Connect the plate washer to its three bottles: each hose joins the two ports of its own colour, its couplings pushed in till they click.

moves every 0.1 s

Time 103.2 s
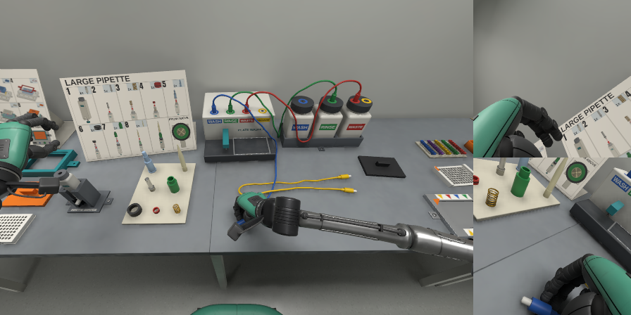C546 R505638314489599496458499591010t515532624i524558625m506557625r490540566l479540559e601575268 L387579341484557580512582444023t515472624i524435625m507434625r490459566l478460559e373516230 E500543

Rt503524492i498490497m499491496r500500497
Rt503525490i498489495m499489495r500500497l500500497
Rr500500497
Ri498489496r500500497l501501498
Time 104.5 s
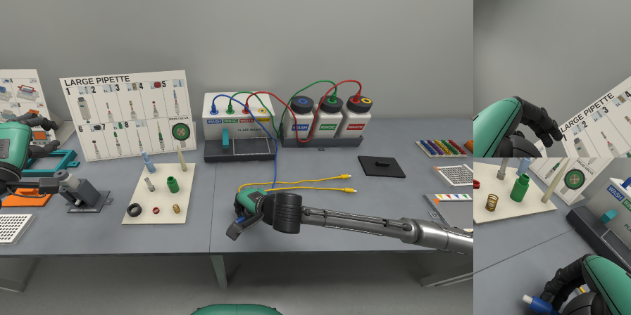C546 R506630314494600500456497590008t515535624i524558625m506556625r490541557l478542551e602572270 L387579341484557580512582444023t515472624i524435625m507434625r490459566l478460559e373516229 E500543

R518456526513493487500t502520493i498489497m500490496r499502499
R524462535515493486500t503523492i498488496m500489495
R527466540515493485500t502522492i498489496
R527468541515492485500t502518494i498491497m499491496e508476506
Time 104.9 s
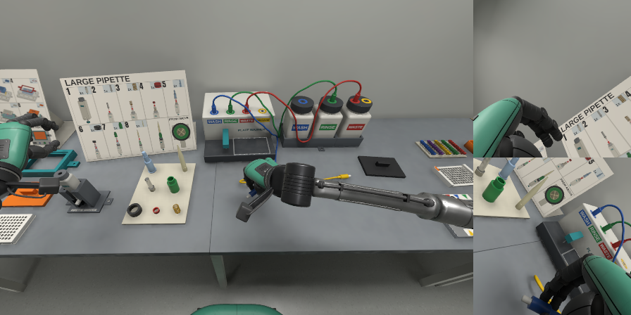C546 R516614329513597520446490584008t515534624i524558626m507556625r490543556l478542551e605563273 L387579341484557580512582444023t515472624i524435625m507434625r490459566l478460559e373516229 E500543

R527468540515492485500t502520493i498490496m498490496
R528468540516492485500
R528469540516493485500
R528469540516492485500
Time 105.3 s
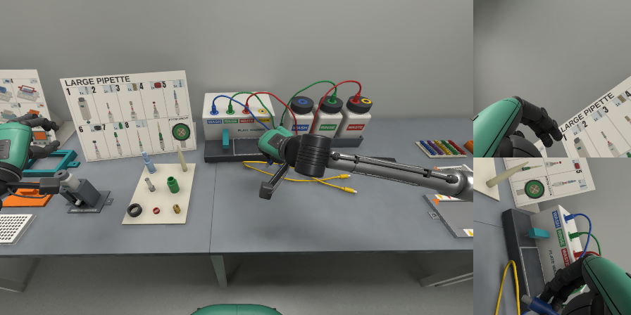C546 R528600347529585543434485574008t515534625i524558625m506556626r490543556l478542551e609555274 L387579341484557580512582444023t515472624i524435625m507434625r490459566l478460559e373516230 E500543

R529469540516492485500t502522492i498489496m500489495
R529469540516492485500t503525491i497488496m500488494
R528469540516493485500t503526490i497487496e506485498
R529470541516493485500i497487495
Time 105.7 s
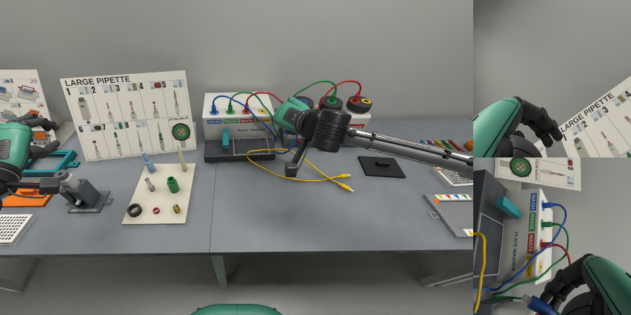C546 R540587364540565564423486562008t516534625i523558626m507556626r490543556l478542551e611549273 L387579341484557580512582444023t515472624i524435625m507434625r490459566l478460559e373516229 E500543

R528472543516492485500i498486495m498487494
R527475545516492485500
R525478548516492485500
R523482550516492485500
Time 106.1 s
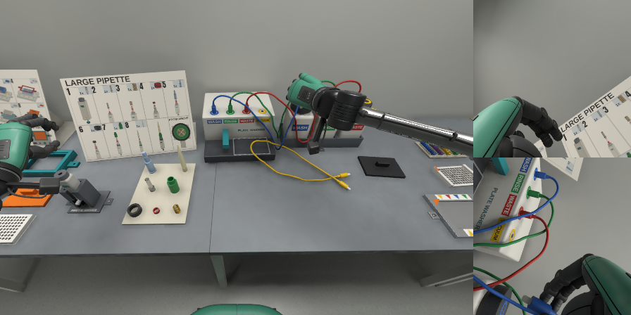C546 R552575384543539581414491550007t515534625i524558626m506555626r490543556l478542551e611546274 L387579341484557580512582444023t515472624i524435625m507434625r490459566l478460559e373516230 E500543

R520487549515493486500
R517491546513494487500
R512494535510495491500
R508496523507496494500
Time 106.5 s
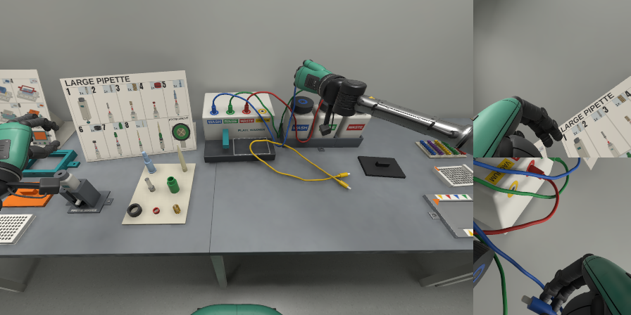C546 R560569403541516590409499541007t515534625i524557626m506555626r490543556l478542551e606548279 L387579341484557580512582444023t515472624i524435625m507434625r490459566l478460559e373516229 E500543

R504498511
R501500503501499499500t502520493i498490496m500490495
R499500500
hold
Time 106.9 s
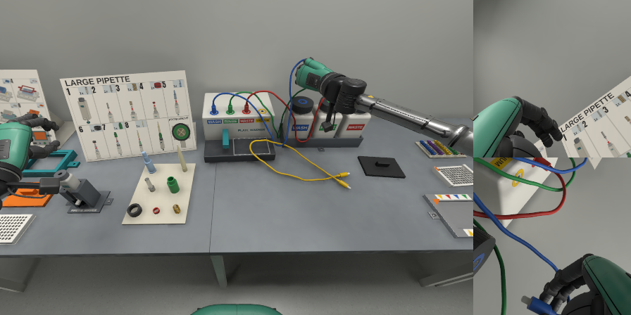C546 R561569406539512591408501539008t515534625i524557626m506555626r490543556l478542551e605549280 L387579341484557580512582444023t515472624i524435625m507434625r490459566l478460559e373516230 E500543

hold
hold
hold
hold
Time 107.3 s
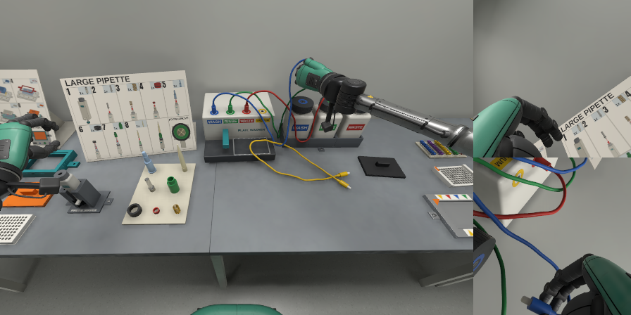C546 R561569406539512591408501539008t515534625i525557626m506555626r490543556l478542551e605549280 L387579341484557580512582444023t515472624i524435625m507434625r490459566l478460559e373516229 E500543

R499508500503500502500e498511499
R498518500505500503500e494527496
R497529500506500503500t502522492i497489496e488541493
R498531500506500503500t502520493i497490496
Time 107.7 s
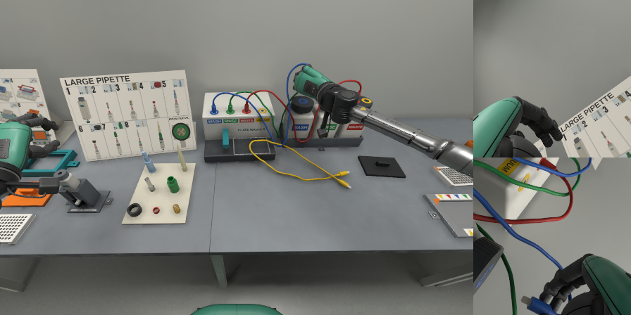C546 R560575406539508592408495539008t515534625i524557626m506555626r490543556l478542551e602559279 L387579341484557580512582444023t515472624i524435625m507434625r490459566l478460559e373516229 E500543

R499529499504500502500t502523492i497489496m499489495
R501520499t502521493i498490496m499490495
R500509500t502520493
R500503500
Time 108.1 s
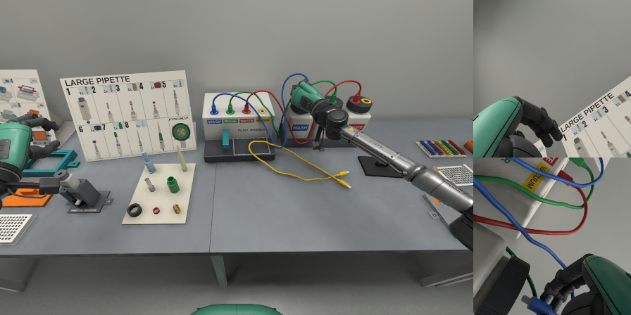C546 R560584406539506592408492539008t515533625i524557626m506555626r490543556l478542551e598570276 L387579341484557580512582444023t515472624i524435625m507434625r490459566l478460559e373516229 E500543

hold
hold
hold
hold
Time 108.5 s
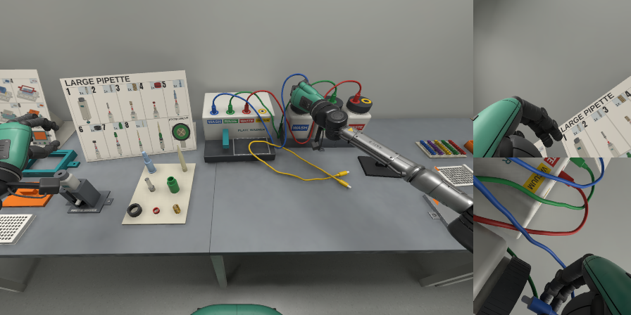C546 R559584406539506592408492539008t515533625i524557626m506555626r490543556l478542551e597570276 L387579341484557580512582444023t515472624i524435625m507434625r490459566l478460559e373516229 E500543

hold
hold
hold
R500504500499500499500
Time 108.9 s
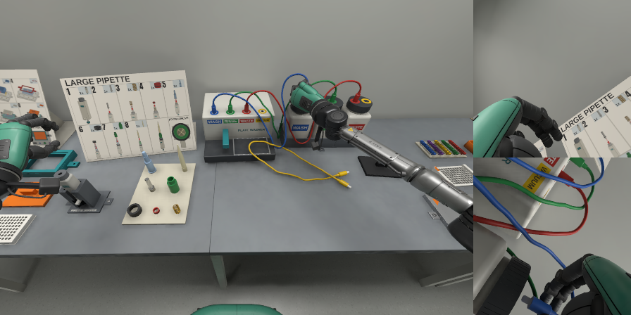C546 R559584406539506592408492539008t515533625i524557626m506555626r490543556l478542551e597570276 L387579341484557580512582444023t515472624i524435625m507434625r490459566l478460559e373516229 E500543

R500509500498500498500
R500510500499500498500
R500510500
R501510500
